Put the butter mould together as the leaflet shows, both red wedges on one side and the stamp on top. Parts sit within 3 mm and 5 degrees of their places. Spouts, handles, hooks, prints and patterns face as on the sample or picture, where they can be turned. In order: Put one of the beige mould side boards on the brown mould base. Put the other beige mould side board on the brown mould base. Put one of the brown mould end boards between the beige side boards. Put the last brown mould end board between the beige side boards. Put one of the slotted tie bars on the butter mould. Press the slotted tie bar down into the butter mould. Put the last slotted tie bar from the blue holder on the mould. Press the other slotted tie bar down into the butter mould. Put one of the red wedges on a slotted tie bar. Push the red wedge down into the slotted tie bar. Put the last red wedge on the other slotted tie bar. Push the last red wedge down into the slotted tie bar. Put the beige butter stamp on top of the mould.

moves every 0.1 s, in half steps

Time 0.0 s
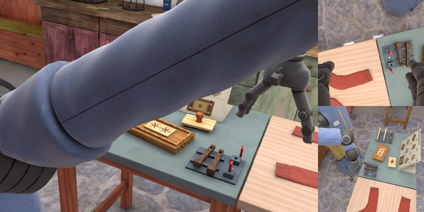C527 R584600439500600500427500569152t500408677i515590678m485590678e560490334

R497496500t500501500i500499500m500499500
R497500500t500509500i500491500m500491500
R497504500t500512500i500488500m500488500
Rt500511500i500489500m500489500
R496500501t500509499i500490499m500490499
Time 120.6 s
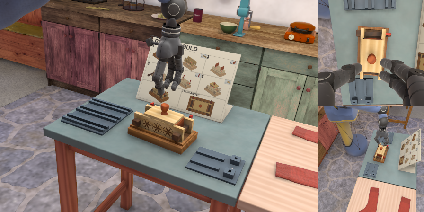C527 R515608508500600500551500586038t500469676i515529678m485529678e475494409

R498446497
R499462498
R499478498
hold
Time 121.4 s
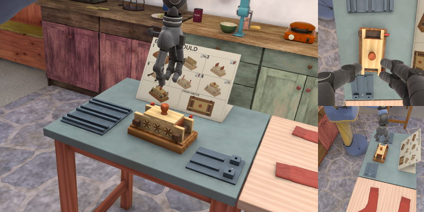C527 R515602508499600500552501586038t500469676i515529678m485529678e472490409

hold
hold
hold
hold
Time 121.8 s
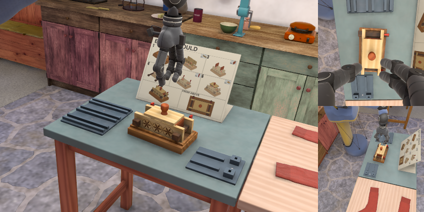C527 R515601508499600500552501586038t500469676i515529678m485529678e472489409

done
